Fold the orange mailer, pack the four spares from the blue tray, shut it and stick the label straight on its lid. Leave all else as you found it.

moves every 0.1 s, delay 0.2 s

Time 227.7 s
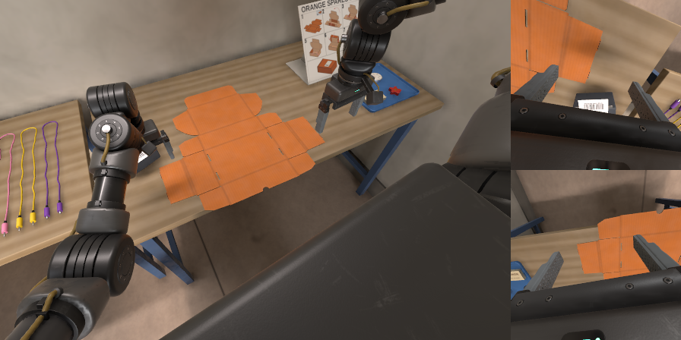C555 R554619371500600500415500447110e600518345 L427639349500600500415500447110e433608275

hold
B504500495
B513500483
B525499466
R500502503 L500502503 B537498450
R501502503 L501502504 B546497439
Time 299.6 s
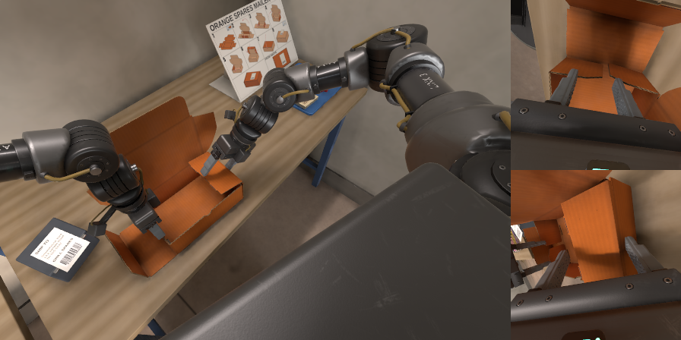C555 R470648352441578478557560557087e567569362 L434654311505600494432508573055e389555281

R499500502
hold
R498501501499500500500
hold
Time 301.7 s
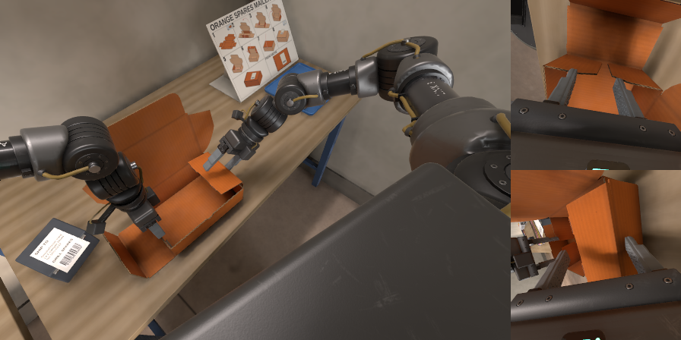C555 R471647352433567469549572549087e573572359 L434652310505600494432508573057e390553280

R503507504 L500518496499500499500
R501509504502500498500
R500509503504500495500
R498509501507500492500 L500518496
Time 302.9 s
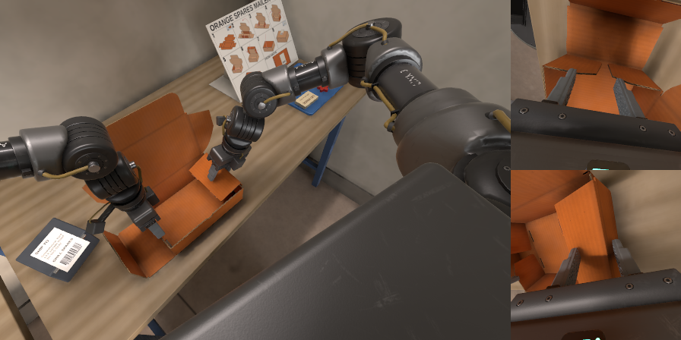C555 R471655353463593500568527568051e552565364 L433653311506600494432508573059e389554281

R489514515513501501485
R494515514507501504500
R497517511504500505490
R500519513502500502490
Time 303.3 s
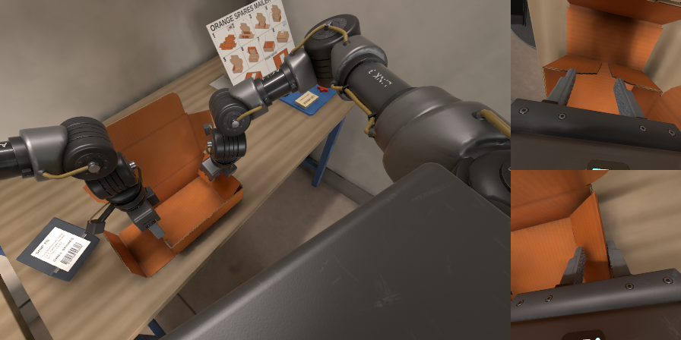C555 R469659358474593527571499571031e537565363 L434653311506600494432508573059e390554281

R501519513501501500490
R501517512501501499490
R501514511501501499490
hold
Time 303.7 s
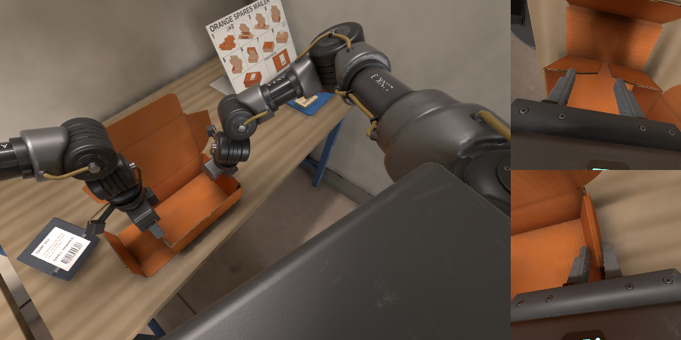C555 R468661361469591529570501571020e540568364 L433653312505600495432507573060e389555282

R500513509
hold
hold
R500512507500501500507
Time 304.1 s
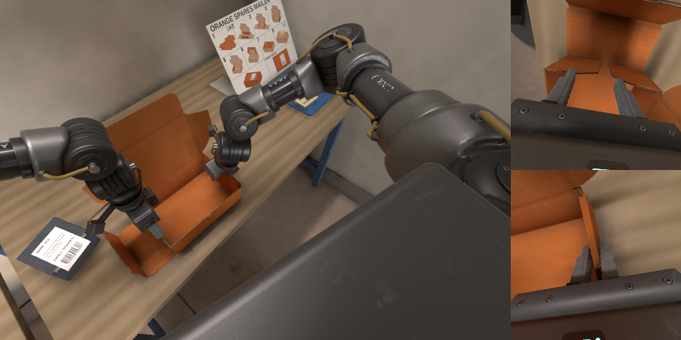C555 R469662361469591529570500571014e540569364 L433653312505600495432507573059e389555282

R500514507
R501516506500500499500
R502517506
R502517505500500499507 L502514499
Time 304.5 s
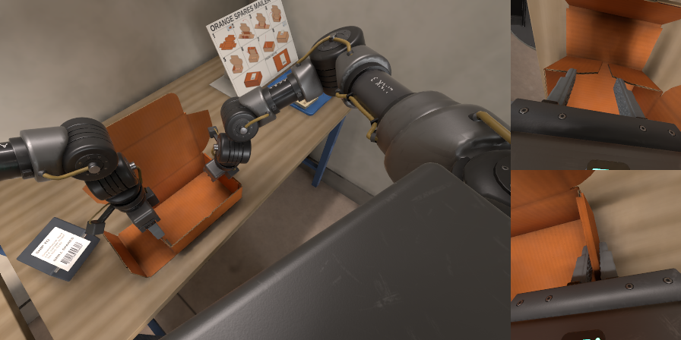C555 R469664361469590530571501571013e541570363 L433653311505600494432507573059e389554281

R502517505 L502511499
R502519505 L501509500
R502522505 L501506500
R501521505502500501507
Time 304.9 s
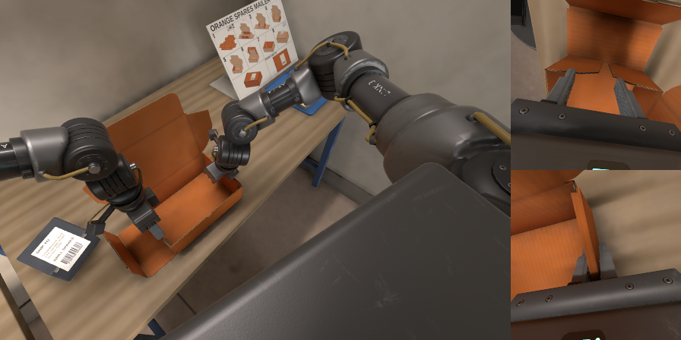C555 R469667362470591529571501571011e540572363 L433653311505600495432507573062e389554282

hold
L501506502
hold
hold
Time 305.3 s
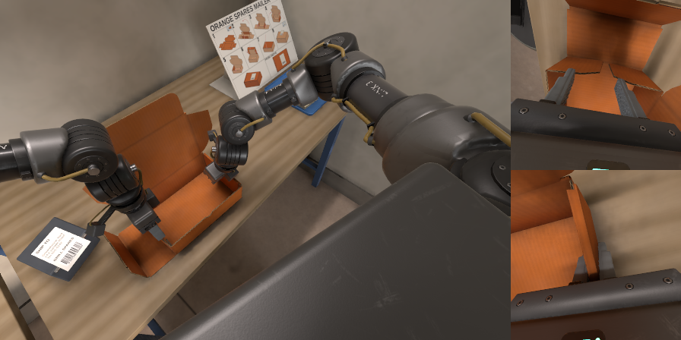C555 R469668362473592528571500570010e538572363 L433653311504600496432506573063e389554281

R500520506
R500522505
hold
R499522506503499504500
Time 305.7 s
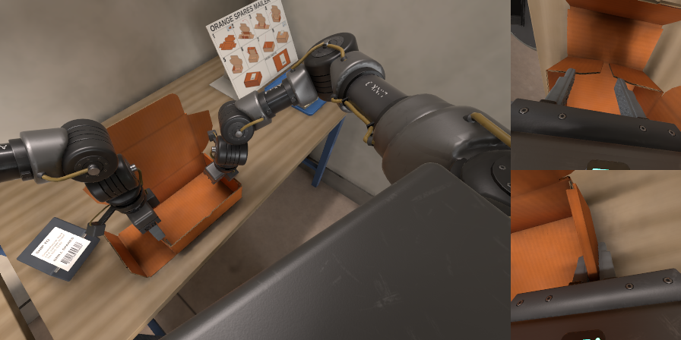C555 R469668362473592528571499570010e538572363 L434653311505600495432507573062e389555281

hold
R499521506
L500505503
hold
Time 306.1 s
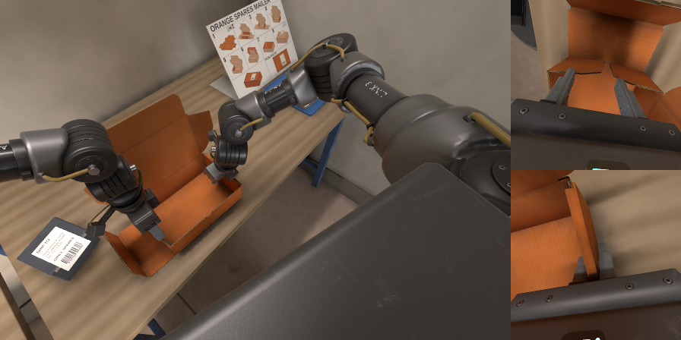C555 R469669362474593527571500570010e538573363 L434653311505600495432507573062e389555282

hold
R499522506
R499523506
hold
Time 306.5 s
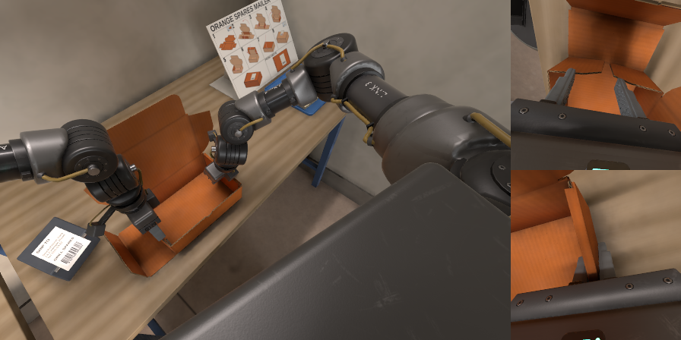C555 R469669362474593527571500570010e538573363 L434653311505600495432507573062e389555282

hold
hold
hold
R499523506
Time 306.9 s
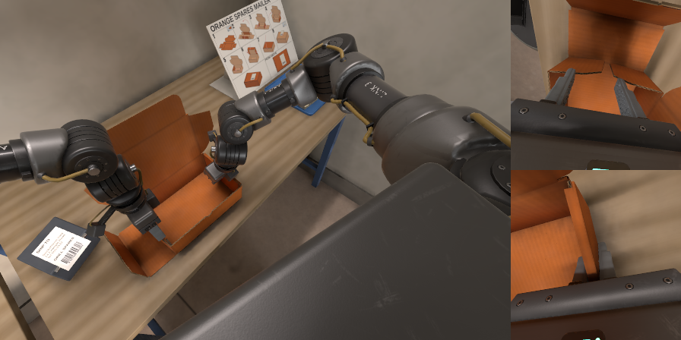C555 R469669362474593527572500570010e538573363 L434653311505600495432507573062e389555282

hold
hold
hold
R499515506505498505504 L499495503500503500500
